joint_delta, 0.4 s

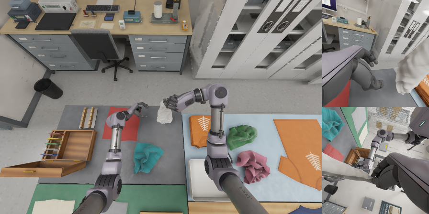R joints 22 3 103 84 -104 -131, 505 -41 1216, 48 80 -37, -85 53 5, 0, tips 14 43 122, 21 54 125, 5 52 124, -12 43 56, -28 40 51. L joints 11 -1 80 51 -56 0, 544 87 989, -4 -79 -62, -100 5 1, 52, tips 15 -13 124, 24 -80 125, 5 -81 126, -11 -40 66, -27 -38 60. Torso joints 681. Base. Camera 220 -2 1772, 41 -1 -91, -3 -100 0

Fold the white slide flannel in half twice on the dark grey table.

Rt504522490i499488494m500490494r500499501l500499501 L500500500500500500501t500500500i500500500m500500500r500500500l500500500 B500500500
